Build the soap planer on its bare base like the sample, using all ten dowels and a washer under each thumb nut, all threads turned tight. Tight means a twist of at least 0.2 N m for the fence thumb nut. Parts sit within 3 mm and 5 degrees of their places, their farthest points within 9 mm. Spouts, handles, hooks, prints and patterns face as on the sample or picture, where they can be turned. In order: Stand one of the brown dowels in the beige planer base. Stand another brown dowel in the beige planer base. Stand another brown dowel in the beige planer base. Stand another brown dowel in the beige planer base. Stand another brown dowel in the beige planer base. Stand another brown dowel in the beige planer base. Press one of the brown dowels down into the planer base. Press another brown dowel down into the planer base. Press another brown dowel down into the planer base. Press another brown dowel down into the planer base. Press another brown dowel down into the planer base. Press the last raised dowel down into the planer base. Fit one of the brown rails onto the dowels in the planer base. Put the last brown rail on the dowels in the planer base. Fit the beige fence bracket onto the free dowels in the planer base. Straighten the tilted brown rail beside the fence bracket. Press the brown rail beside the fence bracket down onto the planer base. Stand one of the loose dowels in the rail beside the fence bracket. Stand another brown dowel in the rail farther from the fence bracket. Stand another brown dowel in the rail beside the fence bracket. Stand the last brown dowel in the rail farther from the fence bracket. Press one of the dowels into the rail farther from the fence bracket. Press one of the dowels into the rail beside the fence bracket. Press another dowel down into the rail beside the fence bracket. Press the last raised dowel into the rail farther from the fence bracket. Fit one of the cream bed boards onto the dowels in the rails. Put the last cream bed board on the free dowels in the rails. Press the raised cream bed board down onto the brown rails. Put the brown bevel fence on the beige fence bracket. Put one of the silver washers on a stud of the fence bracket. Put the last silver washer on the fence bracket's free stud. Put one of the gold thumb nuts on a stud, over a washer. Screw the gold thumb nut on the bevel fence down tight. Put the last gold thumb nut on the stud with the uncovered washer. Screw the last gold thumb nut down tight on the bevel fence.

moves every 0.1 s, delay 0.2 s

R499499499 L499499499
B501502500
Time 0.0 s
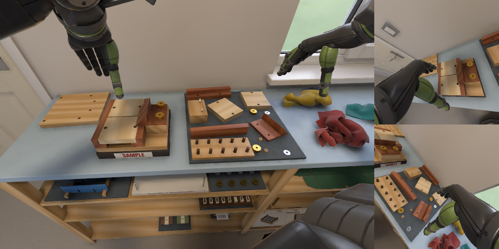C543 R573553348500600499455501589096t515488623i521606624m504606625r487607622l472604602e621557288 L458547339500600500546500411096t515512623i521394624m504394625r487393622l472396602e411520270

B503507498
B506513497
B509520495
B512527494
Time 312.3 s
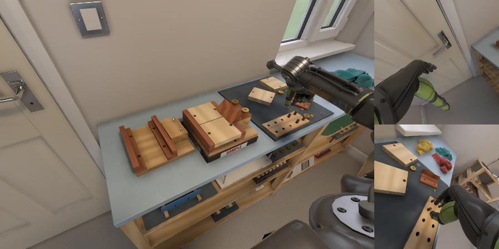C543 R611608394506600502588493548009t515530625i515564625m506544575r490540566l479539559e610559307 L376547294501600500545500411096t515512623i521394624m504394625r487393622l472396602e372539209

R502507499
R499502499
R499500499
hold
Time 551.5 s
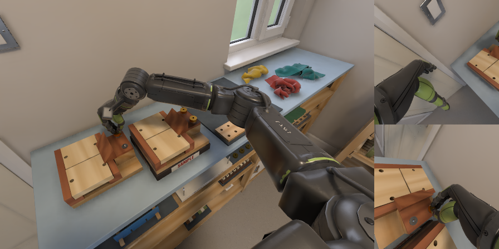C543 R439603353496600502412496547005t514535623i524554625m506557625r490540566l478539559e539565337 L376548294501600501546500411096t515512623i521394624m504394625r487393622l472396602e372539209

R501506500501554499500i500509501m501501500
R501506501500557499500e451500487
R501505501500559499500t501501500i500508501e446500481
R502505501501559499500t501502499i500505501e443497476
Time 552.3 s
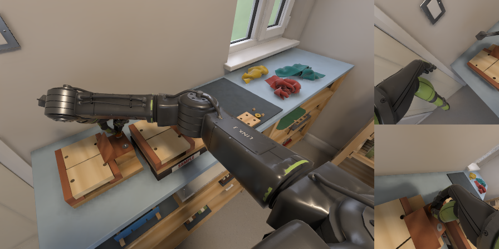C543 R439604353504600503554495584000t514539623i523555624m506552622r490540564l479539558e502558323 L376549294501600500545500411096t515512623i521394624m504394625r487393622l472396602e373539209

R504493502501496500500t504521490i499493497m500496498r500500497e504490504
R504493502501473500500t502512495i500498499m499500500l500500498
R504497500500459500500t500491503i501506502m500508504r500499503l500500503
R503499499499451500500i501505502
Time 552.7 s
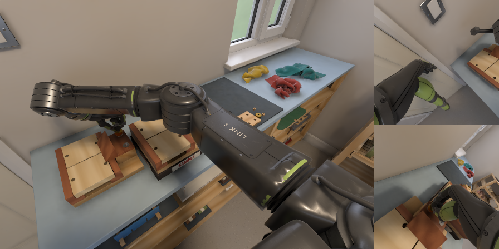C543 R440601353504600504546494589000t515545621i523552623m506551621r490540561l479540555e504553324 L376548294501600500545500411096t515512623i521394624m504394625r487393622l472396602e373539209

R502499499499445501500i501504502l500500503
R502499499499442501500r500500502
R502499499500442501500l500499501
R502499500500447501500r500501501
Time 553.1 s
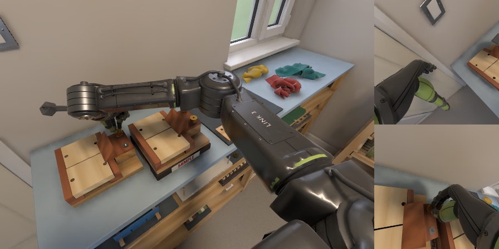C543 R440602353500600504469496595006t515536624i524558625m506558625r491539565l479540558e525553335 L376548294501600501545500411096t515512623i521394624m504394625r487393622l472396602e373539209

R501498501500452501500e532504505
R501499501499456501500e522498503 Le500498499
R500498501499459501500e513490502
R501500501499463501500
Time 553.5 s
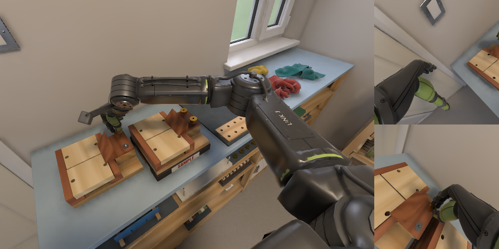C543 R440603353497600503413496549007t515536624i524558625m506558625r491540566l479539559e540555337 L376549294501600501545500411096t515512623i521394624m504394625r487393622l472396602e372539208

R500495502500464502500
R502500501500462501500
R501500501500461500500
R500501500500464500500
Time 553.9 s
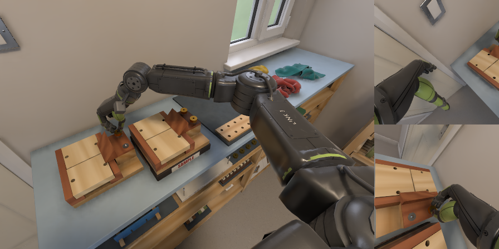C543 R440602353495600500401495488007t515536624i524558625m506558625r491540566l479539559e539557337 L376549294501600500545500411096t515512623i521394624m504394625r487393622l472396602e372539208

R500505499500478501500
R501508499501496501500e497500500
R503507500501516500500e514492504
R503507500500531499500e522487505
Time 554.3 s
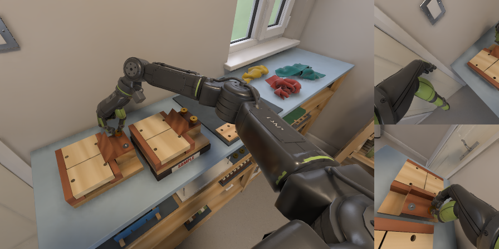C543 R439603353495600499406494467007t515536624i524558625m506558625r491540566l479539559e532560336 L376548294501600501545500411096t515512623i521394624m504394625r487393622l472396602e372539208

R502507499500537500500e521484504
R502507498500537500500t501498501e516483502
R502507497500536500500e507489501
R501506497500535500500t501497502
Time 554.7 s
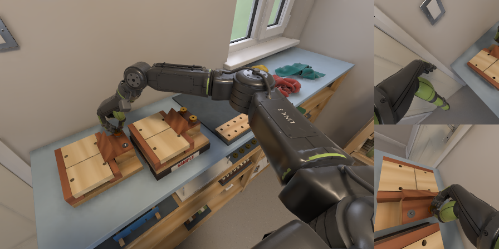C543 R439603354495600501401495512005t514538623i524558625m506558625r491540566l479539559e540552338 L376548294501600501545500411096t515512623i521394624m504394625r487393622l472396602e372539209

R501506497500537500500t502496502
R501507497500541500500t502495502
R501507497500544500500t503494502
R500507497500549500500e464499493
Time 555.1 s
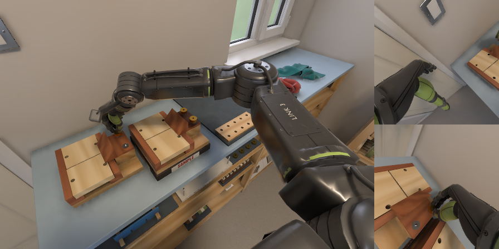C543 R440603354497600503422496563003t513540623i524558625m506558625r491540566l479539559e537548337 L376549294501600500545500411096t515512623i521394624m504394625r487393622l472396602e372539209

R500507498501555500500t504492503e453499488
R500506498501559500500t504491503e445503482
R500506498501559500500t504491503e441506476
R500506498501555499500t504490502
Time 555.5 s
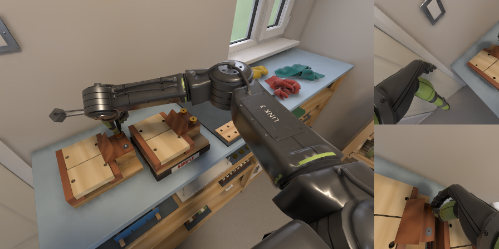C543 R439604354501600504490496599003t514540624i524558625m506558625r491540566l479539559e519548333 L376549294501600500546500411096t515512623i521394624m504394625r487393622l472396602e372539208

R500506499501550499500t504489502
R500504498501539500500t504488502
R500498498501520500500t502487503
R501495499t500489502
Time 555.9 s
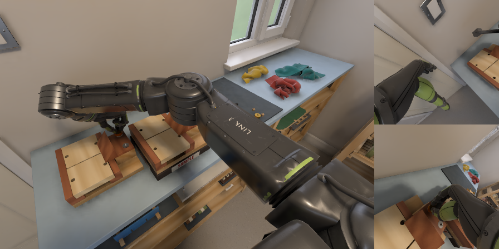C543 R440603353504600503558495582004t517538624i524558625m506558625r491540566l479539559e499551321 L376548294501600500546500411096t515512623i521394624m504394625r487393622l472396602e372539209

R502495500t498503499
Rt497507498
Rt498507499
hold
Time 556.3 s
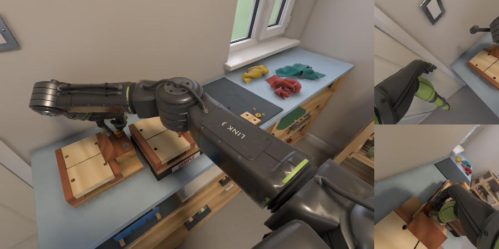C543 R440602353505600503561495579011t516532625i524558626m506558625r491540566l479539559e498550320 L376548294501600500545500411096t515512623i521394624m504394625r487393622l472396602e373539208

R501499500500492500500
R502499501500475500500
R504499502500460500500e540491526
R505498501500451501500e547487527
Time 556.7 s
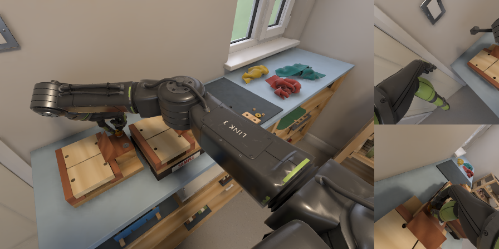C543 R440602353504600504547495588007t515536625i524558626m506558625r491540566l479539559e503550323 L376548294501600501545500411096t515512623i521394624m504394625r487393622l472396602e373539208

R504498499500446501500
R503500498499443500500
R501499499499442500500e553503516
R502499500500446501500
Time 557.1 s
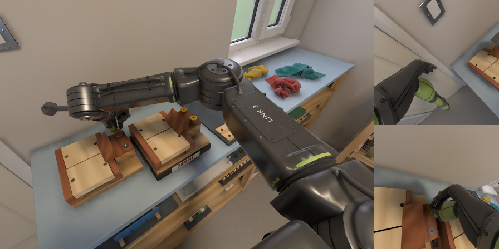C543 R440602353501600505471496596007t515536625i524558626m506558625r491540566l479539559e525546334 L376548294501600500545500411096t515512623i521394624m504394625r487393622l472396602e372539208

R502498500500452501500e534500506
R501499501499457501500
R500498502499461501500
R501499502499463501500
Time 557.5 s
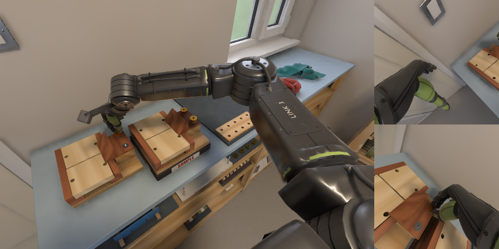C543 R440602353497600503414496551007t515536625i524558626m506558625r491540566l479539559e540547337 L376548294501600500545500411096t515512623i521394624m504394625r487393622l472396602e372539208

R501498501500464501500
R501499501500464501500
R500499500500463501500e480529497
R500499500500462500500e470531493
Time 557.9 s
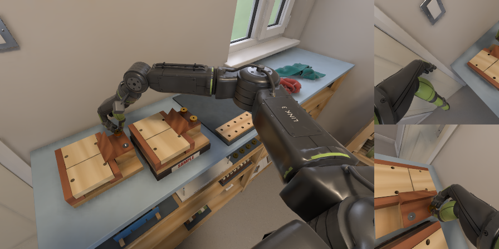C543 R440602354496600500400496500007t515536625i524558626m506558625r491540566l479539559e540554337 L376548294501600500546500411096t515512623i521394624m504394625r487393622l472396602e372539208

R502504500500473500500
R502509499
R502507499501509500500
R502506499501528499500
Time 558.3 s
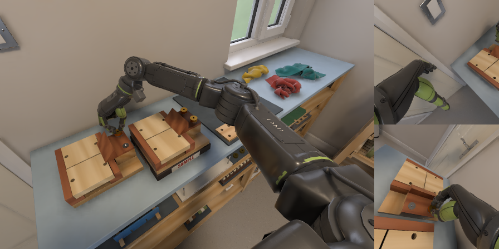C543 R440603354495600498407494463007t515536625i524557625m506558625r491540566l479539559e532563335 L376548294501600500546500411096t515512623i521394624m504394625r487393622l472396602e373539208

R502506500500538499500
R502506500500539500500
R502506499500538500500e511482503
R502506499500538500500t501500499e503483501
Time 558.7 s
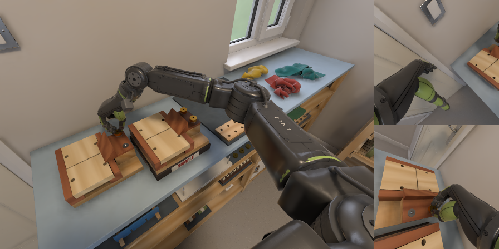C543 R440603354495600501402495517007t514536625i524557625m506558625r491540566l479539559e540561337 L376548294501600501546500411096t515512623i521394624m504394625r487393622l472396602e372539209

R502506499500540499500e493490500 Le500498500
R502506499500543499500e484495498 Le500501499
R503506499501546499500t501500500e475497497
R502506499500551499500i500502501e462498493 Le500503502
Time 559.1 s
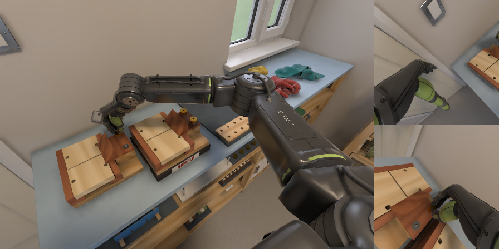C543 R440603354496600503423495563006t515536624i524556625m506558625r491540566l479539559e538555338 L376549294501600500546500411096t515512623i521394624m504394625r487393622l472396602e372539209

R502506499500557499500t500500501e451500488 Le499502501
R502506500500559499500e444502482
R502506500501559499500m501499500e442505476
R502505499500555499500e444508472
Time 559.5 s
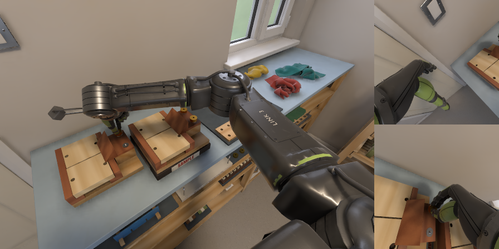C543 R440603354500600504491496600006t515536625i524557625m506558625r491540566l479539559e519554333 L376548294501600501545500411096t515512623i521394624m504394625r487393622l472396602e372540209

R502505499500550499500e450507469
R502502499500537499500i500502501e461502474 Le500499497
R503497499500518499500
R503496499m499500500
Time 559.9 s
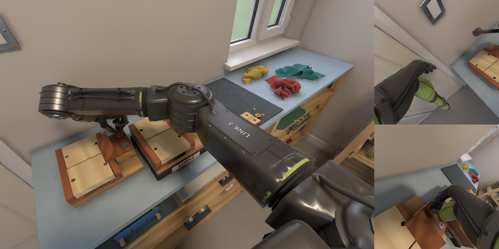C543 R440603354504600503558495581006t516536625i524558626m507557625r491540566l479539559e500555321 L376548294501600500545500411096t515512623i521394624m504394625r487393622l472396602e373539209

hold
R501497500i500499499
hold
hold
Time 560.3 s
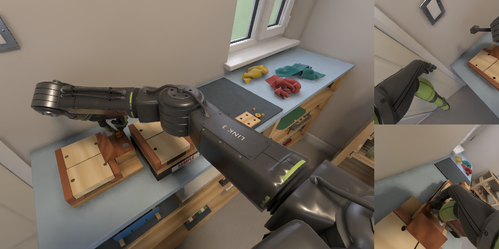C543 R440602353505600503561495579007t515536625i524559626m506557625r491540566l479539559e498555320 L376548294501600500545500411096t515512623i521394624m504394625r487393622l472396602e373539208

hold
R502499500500492500500e506493506
R502499499500484500500
R503498499500481501500
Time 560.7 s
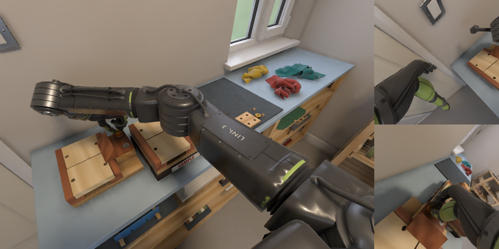C543 R440603353505600503557495582006t515536625i524558625m506557625r491540566l479539559e500554321 L376548294501600500546500411096t515512623i521394624m504394625r487393622l472396602e373539209

R502499499500481501500
R502499500500481500500e518496511
R501499500500481500500
R501498500500481500500
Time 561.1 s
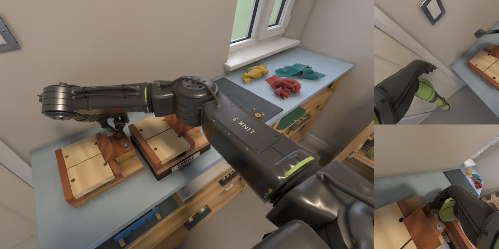C543 R440603353503600504532495595006t515536625i524558625m506557625r491540566l479539559e508552327 L376549294501600500545500411096t515512623i521394624m504394625r487393622l472396602e372539208

R502500499500481500500
R502498499500481501500
R502498500500481501500
R502498500500481501500
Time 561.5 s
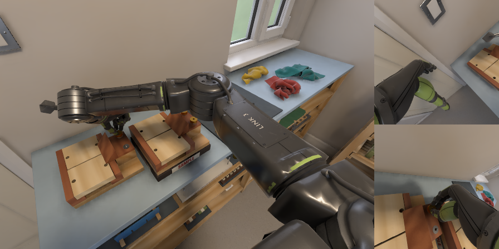C543 R440604353502600505504495600006t515536625i524558625m506557625r491540566l479539559e516552331 L376550294501600500546500411096t515512623i521394624m504394625r487393622l472396602e373540208

R502499500500478501500
R502500500500465500500
R502500500500451500500
R503499500499448501500
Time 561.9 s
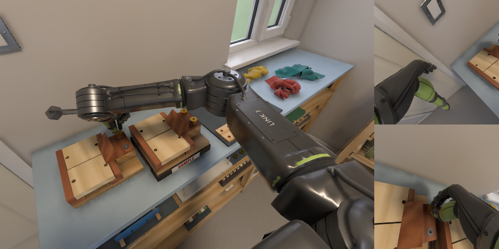C543 R440604354500600505466495594006t515536625i524558625m506557625r491540566l479539559e527553335 L376550294501600501545500411096t515512623i521394624m504394625r487393622l472396602e373540208

R503498500499452501500
R502498500500456501500
R501499501500460501500
R501499501500462501500
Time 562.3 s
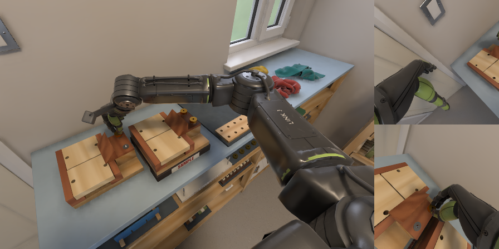C543 R440604353496600503412495548006t515536625i524558625m506557625r491540566l479539559e541556337 L376549294501600500545500411096t515512623i521394624m504394625r487393622l472396602e372540208

R501498501500462501500
R501499501500461500500
R500499501500461500500e473517495
R500501499500466501500e470517494
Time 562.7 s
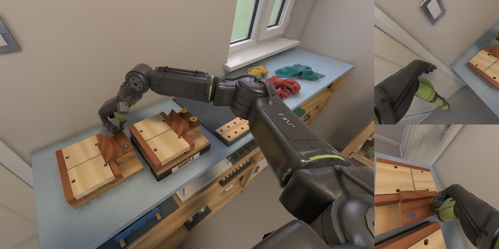C543 R440603354495600500400495493006t515536625i524558625m506557625r491540566l479539559e539560337 L376550294501600500546500411096t515512623i521394624m504394625r487393622l472396602e372540208

R501507498500481500500
R502507499501500500500
R503506500501521500500
R503506500500535499500
